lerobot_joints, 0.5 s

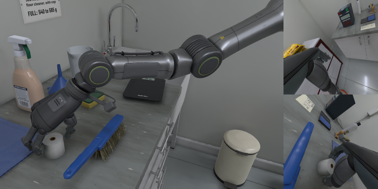R joints 57 17 39 12 -54 -24, 926 -338 44, 12 -32 -94, 94 35 0, 67, tips 18 13 148, 28 99 149, 7 98 149, -12 48 79, -25 47 71. L joints 36 53 99 50 -93 17, 689 496 240, 0 0 -100, -100 0 0, 114, tips 18 13 147, 25 -124 148, 5 -124 149, -15 -125 145, -33 -123 122. Torso joints 832. Camera 912 176 468, -39 -78 -49, -91 42 5
{"right_j1.pos": 57.4, "right_j2.pos": 17.3, "right_j3.pos": 38.7, "right_j4.pos": 12.4, "right_j5.pos": -54.4, "right_j6.pos": -23.8, "right_grip.pos": 59, "right_thumb_x.pos": 18.2, "right_thumb_y.pos": 13.1, "right_thumb_z.pos": 148.3, "right_index_x.pos": 27.9, "right_index_y.pos": 98.6, "right_index_z.pos": 149.4, "right_middle_x.pos": 7.3, "right_middle_y.pos": 97.7, "right_middle_z.pos": 149.2, "right_ring_x.pos": -11.9, "right_ring_y.pos": 48.0, "right_ring_z.pos": 78.6, "right_little_x.pos": -25.0, "right_little_y.pos": 46.7, "right_little_z.pos": 70.8, "left_j1.pos": 36.0, "left_j2.pos": 53.2, "left_j3.pos": 98.7, "left_j4.pos": 49.7, "left_j5.pos": -93.3, "left_j6.pos": 16.6, "left_grip.pos": 100, "left_thumb_x.pos": 17.9, "left_thumb_y.pos": 12.6, "left_thumb_z.pos": 147.0, "left_index_x.pos": 25.1, "left_index_y.pos": -124.1, "left_index_z.pos": 148.4, "left_middle_x.pos": 4.8, "left_middle_y.pos": -124.5, "left_middle_z.pos": 149.1, "left_ring_x.pos": -14.9, "left_ring_y.pos": -125.3, "left_ring_z.pos": 144.6, "left_little_x.pos": -33.4, "left_little_y.pos": -122.9, "left_little_z.pos": 122.4, "t1.pos": 831.8}

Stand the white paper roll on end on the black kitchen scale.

{"right_j1.pos": 57.2, "right_j2.pos": 17.1, "right_j3.pos": 37.8, "right_j4.pos": 12.3, "right_j5.pos": -53.2, "right_j6.pos": -23.9, "right_grip.pos": 54, "right_thumb_x.pos": 18.1, "right_thumb_y.pos": 17.8, "right_thumb_z.pos": 148.3, "right_index_x.pos": 28.0, "right_index_y.pos": 94.3, "right_index_z.pos": 149.4, "right_middle_x.pos": 7.3, "right_middle_y.pos": 94.4, "right_middle_z.pos": 149.0, "right_ring_x.pos": -11.9, "right_ring_y.pos": 47.5, "right_ring_z.pos": 79.0, "right_little_x.pos": -25.0, "right_little_y.pos": 45.7, "right_little_z.pos": 70.8, "left_j1.pos": 36.0, "left_j2.pos": 53.3, "left_j3.pos": 98.7, "left_j4.pos": 49.7, "left_j5.pos": -93.3, "left_j6.pos": 16.6, "left_grip.pos": 100, "left_thumb_x.pos": 17.9, "left_thumb_y.pos": 12.6, "left_thumb_z.pos": 147.0, "left_index_x.pos": 25.1, "left_index_y.pos": -124.1, "left_index_z.pos": 148.4, "left_middle_x.pos": 4.8, "left_middle_y.pos": -124.5, "left_middle_z.pos": 149.1, "left_ring_x.pos": -14.9, "left_ring_y.pos": -125.3, "left_ring_z.pos": 144.6, "left_little_x.pos": -33.4, "left_little_y.pos": -122.9, "left_little_z.pos": 122.4, "t1.pos": 831.8}
